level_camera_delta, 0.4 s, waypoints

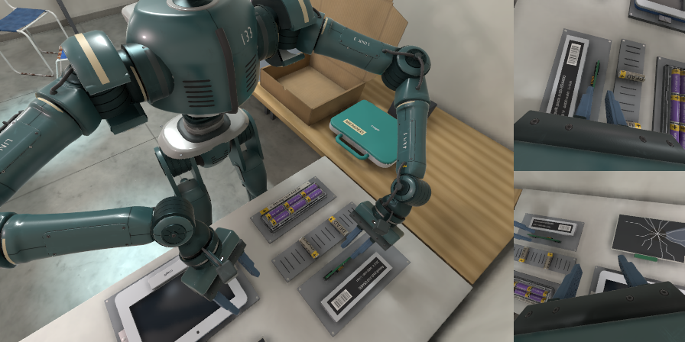R -23 541 118, 49 82 -29, -50 -1 -87, 66. L 247 654 239, -45 83 -32, -57 1 82, 23. Base. Camera 722, 1 80 60, 100 -1 0

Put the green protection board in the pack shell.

R500500500 L511501493500500499500 B500500500
